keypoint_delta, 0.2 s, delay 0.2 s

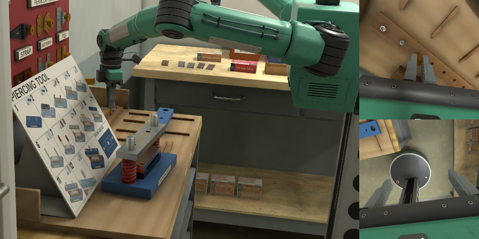R 138 226 1874, 0 100 -1, 16 1 99, 110. L -192 494 1643, 1 100 -1, 38 -1 -92, 10. Base. Camera 566, 2 31 95, 100 -6 0

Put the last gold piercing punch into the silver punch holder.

R501500501500500500500500500 L501490501493500509500500491 B500500500
